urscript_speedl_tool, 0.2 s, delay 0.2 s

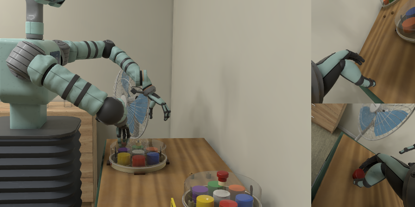R -137 452 1479, 0 100 0, 37 0 93, 29, tips 13 15 105, 18 57 106, 3 56 106. L 18 353 1567, 0 100 -1, -91 0 41, 60, tips 13 -3 105, 17 -76 106, 3 -76 105. Base. Camera 1330, 0 18 98, 100 -2 0

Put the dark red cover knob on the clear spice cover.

speedl(in_tool([-0.020, -0.021, -0.132, 0.00, 0.00, -0.11]), a=5) # right
rq_move(219) # right
set_thumb([0.000, 0.018, -0.006]) # right
set_index([-0.001, -0.010, -0.003]) # right
set_middle([-0.001, -0.012, -0.003]) # right
speedl(in_tool([0.000, 0.000, 0.000, 0.00, 0.00, 0.00]), a=5) # left
rq_move(65) # left
set_thumb([0.000, 0.000, 0.000]) # left
set_index([0.000, 0.000, 0.000]) # left
set_middle([0.000, 0.000, 0.000]) # left
set_base([0.000, 0.000, 0.00])
